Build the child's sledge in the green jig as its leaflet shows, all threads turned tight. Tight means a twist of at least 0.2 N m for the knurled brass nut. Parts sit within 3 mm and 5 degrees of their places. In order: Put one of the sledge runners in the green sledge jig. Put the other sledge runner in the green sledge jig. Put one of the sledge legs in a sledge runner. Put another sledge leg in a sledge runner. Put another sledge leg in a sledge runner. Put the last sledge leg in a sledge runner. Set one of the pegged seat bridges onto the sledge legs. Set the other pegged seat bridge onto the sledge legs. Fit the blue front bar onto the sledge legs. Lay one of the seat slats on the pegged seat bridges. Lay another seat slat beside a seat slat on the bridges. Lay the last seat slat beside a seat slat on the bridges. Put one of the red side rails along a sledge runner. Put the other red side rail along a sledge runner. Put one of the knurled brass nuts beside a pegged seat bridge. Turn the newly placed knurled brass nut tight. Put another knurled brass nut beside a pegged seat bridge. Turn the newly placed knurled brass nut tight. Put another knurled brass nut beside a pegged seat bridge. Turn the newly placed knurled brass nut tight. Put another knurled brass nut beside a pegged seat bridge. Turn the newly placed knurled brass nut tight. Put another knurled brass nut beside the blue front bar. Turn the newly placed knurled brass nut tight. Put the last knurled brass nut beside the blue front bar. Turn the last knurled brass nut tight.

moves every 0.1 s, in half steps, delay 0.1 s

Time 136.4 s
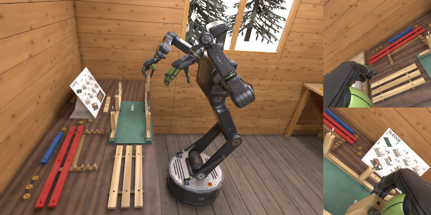C529 R486624591498600501401498485019t515530625i523565625m506564626r490543556l478542551e524569672 L527587475500600500596500528096t515512623i521394624m504394625r487393622l472396602e598588449

R502508502
R502510502
R502508504
R502504504
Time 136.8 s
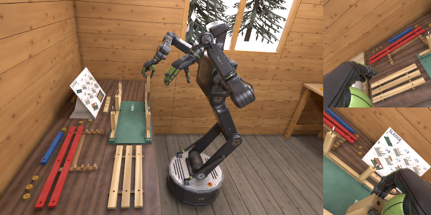C529 R486626591498600501401498485019t514530625i523565625m506564626r490543556l478542551e524570671 L527587475500600500596500528096t515512623i521394624m504394625r487393622l472396602e598588449

hold
hold
hold
R502512502
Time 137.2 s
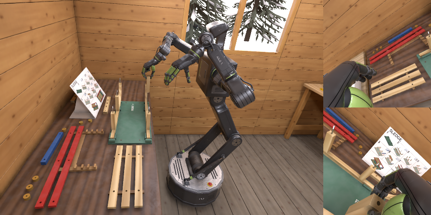C529 R486627592498600501401498485019t514530625i523565625m506564626r490543556l478542551e524570672 L527587475500600500596500528096t515512623i521394624m504394625r487393622l472396602e598588449

R502526500500502502500
R502532500
R500532502500502500500
R500538502500502500500
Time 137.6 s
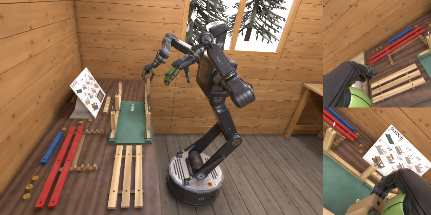C529 R486632591497600501401498486019t514530625i523565625m506564626r490543556l478542551e523573671 L527587475500600500596500528096t515512623i521394624m504394625r487393622l472396602e598588449

R502544502e491514493
R502550502
R502554502
R502560504
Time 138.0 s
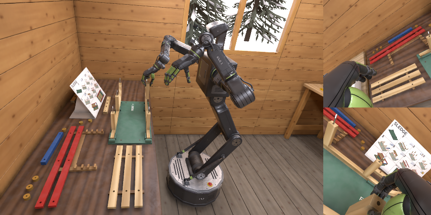C529 R486643591498600501401498487019t514530625i523565625m506564626r490543556l478542551e521576670 L527587475500600500596500528096t515512623i521394624m504394625r487393622l472396602e598589449

R502560504
R502560504
R502558502e489534487
R502554502e491528489
